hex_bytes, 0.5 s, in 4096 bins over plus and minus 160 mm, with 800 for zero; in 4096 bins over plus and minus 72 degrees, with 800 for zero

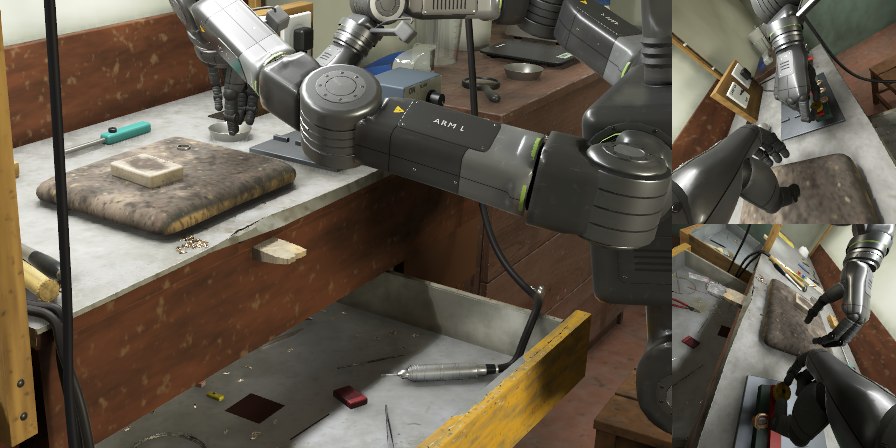R -10 493 1659, 0 100 3, -84 2 -54, 10, tips 17 29 106, 18 63 108, 7 45 63, -10 43 56, -22 42 51. L -132 450 1584, 0 100 0, -25 0 -97, 39, tips 15 -20 124, 21 -74 126, 4 -75 125, -13 -75 122, -28 -76 110. Base. Camera 1458, 1 36 93, 100 -2 0

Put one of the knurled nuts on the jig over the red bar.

80D7E1802814807BECFFF8008008008008008008008008008008008008008008008007FB80180080080096F800800800800800800800800800800800800800800800800800800
